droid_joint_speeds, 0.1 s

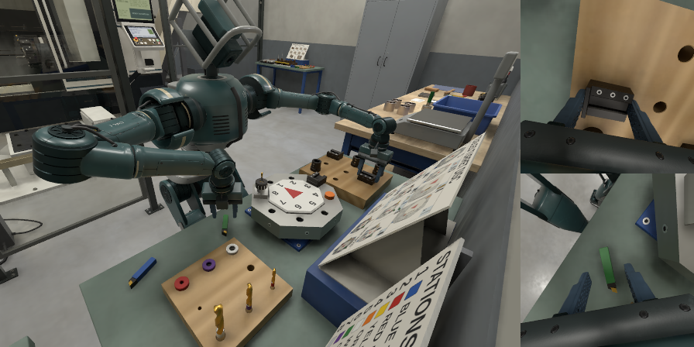R joints 110 63 -125 139 -85 66 118, 265 -194 856, -15 17 -97, 75 66 0, 52. L joints 82 48 -84 74 85 -89 -73, 550 336 868, 0 -1 -100, -99 14 0, 63. Torso joints 335. Base. Camera 687 -593 1350, -51 69 -51, 79 61 4

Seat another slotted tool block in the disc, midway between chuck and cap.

[0.00, 0.00, 0.00, 0.00, 0.00, 0.00, 0.00, 0.53, 0.16, 0.00, 0.08, 0.02, 0.05, -0.23, 0.01, 0.52, 0.001, 0.000, 0.000, 0.00]
